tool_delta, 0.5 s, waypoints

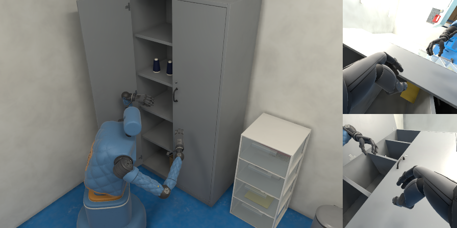R 41 1387 1880, 6 31 95, -1 -95 31, 35, tips 16 21 124, 26 72 125, 6 73 125, -15 73 121. L -181 1242 2102, 78 61 10, -57 65 51, 32, tips 17 -23 123, 26 -71 125, 6 -71 124, -15 -71 121. Camera 2194, 0 54 84, 100 1 0

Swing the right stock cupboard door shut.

done
